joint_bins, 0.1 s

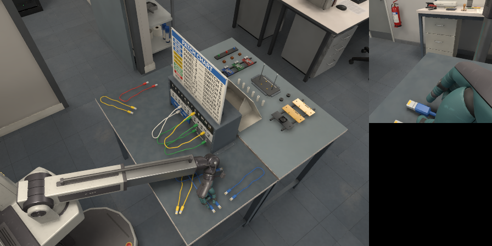R joints 31 79 322 -45 -105 170, 593 -520 25, -10 -60 -79, -99 16 1, 9, tips 15 28 122, 15 68 123, 6 36 87, -9 32 79, -18 32 71. Torso joints 704. Base. Camera 138 -742 1400, 44 40 -80, 67 -74 0

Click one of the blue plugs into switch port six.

128 127 129 128 129 128 27 128 128 128 128 128 128 128 128 128 128 128 128 128 128 128 128 128 128 128
